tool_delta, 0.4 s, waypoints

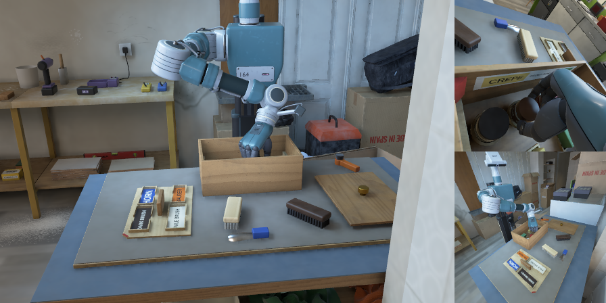R 83 503 1126, 3 99 -10, -63 -5 -77, 25, tips 15 18 124, 15 73 125, 7 45 63, -10 43 56, -22 41 51. Base. Camera 557, -1 36 93, 100 2 0

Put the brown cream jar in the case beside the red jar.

R502501475501500498507t500496500i500506500m500499505r500498503l500499504
